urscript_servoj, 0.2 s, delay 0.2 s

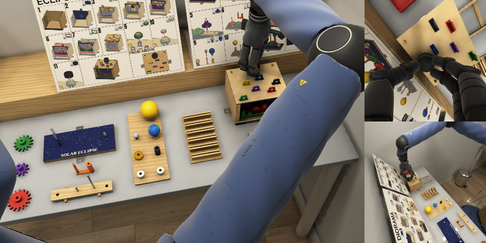R joints 112 19 -120 73 -74 26 -34, 934 -139 153, 0 0 -100, -100 5 0, 22, tips 0 -22 176, 15 23 177, -15 22 177. Torso joints 554. Base. Camera 52 -385 1096, 50 30 -81, 44 -90 -6
servoj([1.9498, 0.3307, -2.0928, 1.2786, -1.2936, 0.4487, -0.5984])
rq_move(218)
set_thumb([0.000, -0.022, 0.176])
set_index([0.015, 0.023, 0.177])
set_middle([-0.015, 0.022, 0.177])
set_torso([0.554])
set_base([0.000, 0.000, 0.0000])

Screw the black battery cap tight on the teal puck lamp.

servoj([1.8879, 0.3554, -1.9711, 1.2573, -1.3928, 0.3613, 0.1938])
rq_move(242)
set_thumb([0.000, -0.020, 0.175])
set_index([0.015, 0.020, 0.177])
set_middle([-0.015, 0.020, 0.177])
set_base([0.000, 0.000, 0.0002])
